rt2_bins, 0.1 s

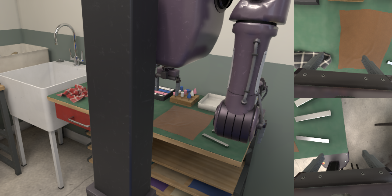R 400 -192 918, 0 0 -100, 0 -100 0, 110. L 528 243 963, 0 1 -100, 0 -100 -1, 110. Base. Camera -495 -351 1404, 76 53 -38, 58 -81 2

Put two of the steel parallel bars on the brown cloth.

0 128 129 128 128 128 128 0 128 129 128 128 128 128 0 136 143 128
